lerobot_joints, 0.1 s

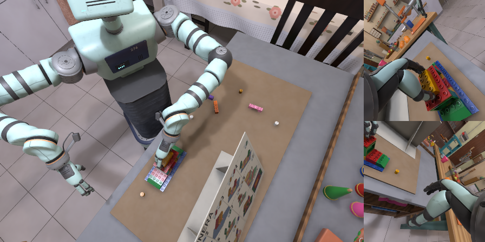R joints 81 104 -63 121 94 -65 66, 519 -354 150, 0 0 -100, 100 0 0, 76, tips 12 -5 104, 17 84 105, 3 84 105. L joints 101 36 -74 86 97 -61 33, 575 -72 104, 0 -1 -100, -53 85 -1, 57, tips 7 -9 104, 18 -77 107, 4 -78 105. Torso joints 146. Base. Camera 802 -76 819, -41 17 -90, 50 86 -6
{"right_j1.pos": 80.7, "right_j2.pos": 103.6, "right_j3.pos": -63.3, "right_j4.pos": 121.1, "right_j5.pos": 94.2, "right_j6.pos": -65.1, "right_j7.pos": 65.7, "right_grip.pos": 95, "right_thumb_x.pos": 12.4, "right_thumb_y.pos": -5.1, "right_thumb_z.pos": 104.3, "right_index_x.pos": 17.3, "right_index_y.pos": 83.9, "right_index_z.pos": 105.3, "right_middle_x.pos": 3.5, "right_middle_y.pos": 83.9, "right_middle_z.pos": 105.1, "left_j1.pos": 100.7, "left_j2.pos": 35.7, "left_j3.pos": -74.0, "left_j4.pos": 85.5, "left_j5.pos": 97.5, "left_j6.pos": -61.0, "left_j7.pos": 33.0, "left_grip.pos": 70, "left_thumb_x.pos": 7.0, "left_thumb_y.pos": -8.5, "left_thumb_z.pos": 103.9, "left_index_x.pos": 17.9, "left_index_y.pos": -77.2, "left_index_z.pos": 106.7, "left_middle_x.pos": 3.6, "left_middle_y.pos": -78.4, "left_middle_z.pos": 105.0, "t1.pos": 145.5, "forward.pos": 0.0, "left.pos": 0.0, "turn_left.pos": 0.0}

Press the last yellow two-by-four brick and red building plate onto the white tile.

{"right_j1.pos": 80.7, "right_j2.pos": 103.6, "right_j3.pos": -63.2, "right_j4.pos": 121.1, "right_j5.pos": 94.2, "right_j6.pos": -65.2, "right_j7.pos": 65.7, "right_grip.pos": 95, "right_thumb_x.pos": 12.4, "right_thumb_y.pos": -5.3, "right_thumb_z.pos": 104.2, "right_index_x.pos": 17.4, "right_index_y.pos": 84.2, "right_index_z.pos": 105.3, "right_middle_x.pos": 3.4, "right_middle_y.pos": 84.3, "right_middle_z.pos": 105.1, "left_j1.pos": 100.4, "left_j2.pos": 35.6, "left_j3.pos": -74.0, "left_j4.pos": 85.4, "left_j5.pos": 97.4, "left_j6.pos": -60.8, "left_j7.pos": 32.8, "left_grip.pos": 52, "left_thumb_x.pos": 14.2, "left_thumb_y.pos": -54.0, "left_thumb_z.pos": 87.8, "left_index_x.pos": 17.2, "left_index_y.pos": -50.7, "left_index_z.pos": 105.4, "left_middle_x.pos": 3.8, "left_middle_y.pos": -55.1, "left_middle_z.pos": 101.0, "t1.pos": 145.4, "forward.pos": -0.1, "left.pos": -0.2, "turn_left.pos": 0.0}
